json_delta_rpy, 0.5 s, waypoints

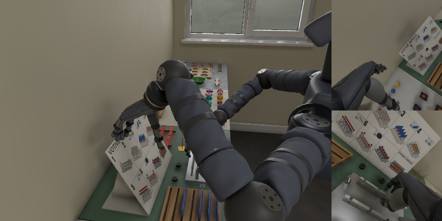R 539 -107 64, 0 0 -100, 93 37 0, 10, tips 15 29 125, 15 64 125, 6 44 75, -10 40 66, -22 39 59. L 450 399 426, 0 0 -100, -100 0 0, 96, tips 15 12 123, 21 -106 124, 4 -106 125, -13 -107 122, -28 -104 102. Base. Camera 42 937 813, 48 -78 -41, -85 -52 -1

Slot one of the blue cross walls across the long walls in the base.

{"right": {"position": {"x": -1.4, "y": 3.1, "z": 30.4}, "grip": 0.04, "thumb": {"thumb_x": 1.0, "thumb_y": 6.3, "thumb_z": -1.5}, "index": {"index_x": 0.5, "index_y": -3.5, "index_z": -0.9}, "middle": {"middle_x": -0.1, "middle_y": 0.0, "middle_z": -1.9}, "ring": {"ring_x": 0.0, "ring_y": 0.0, "ring_z": -1.5}, "little": {"little_x": 0.6, "little_y": 0.0, "little_z": -0.9}}, "left": {"position": {"x": -0.2, "y": 0.1, "z": -0.1}}}
